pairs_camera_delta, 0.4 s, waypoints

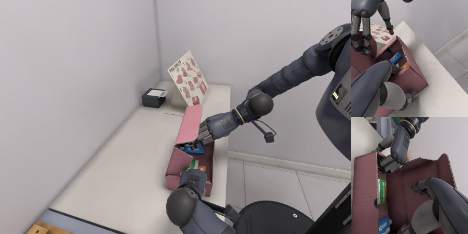R 105 87 613, -47 48 74, -77 19 -61, 96, tips 15 -12 123, 21 106 124, 4 106 126, -13 107 122, -28 101 104. L 77 247 560, 9 68 73, -27 72 -64, 5, tips 15 -39 124, 20 -60 124, 4 -58 125, -12 -63 121, -27 -60 109. Base. Camera 543, -4 -83 -56

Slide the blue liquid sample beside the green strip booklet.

R: position x=-30 y=+28 z=+13 rotation rx=+2.7 ry=-15.1 rz=-4.4 thumb thumb_x=+0 thumb_y=+0 thumb_z=+0 index index_x=+0 index_y=+0 index_z=+0 middle middle_x=+0 middle_y=+0 middle_z=+0 ring ring_x=+0 ring_y=+0 ring_z=+0 little little_x=-1 little_y=+3 little_z=-2 | L: position x=+1 y=+1 z=+2 rotation rx=+0.1 ry=+0.2 rz=-0.1 grip=-5 thumb thumb_x=+0 thumb_y=-11 thumb_z=-4 index index_x=+0 index_y=+6 index_z=-2 middle middle_x=+0 middle_y=+5 middle_z=-2 ring ring_x=+0 ring_y=+0 ring_z=+0 little little_x=+0 little_y=+0 little_z=+0 | base forward=+0 left=+0 turn_left=+0.0
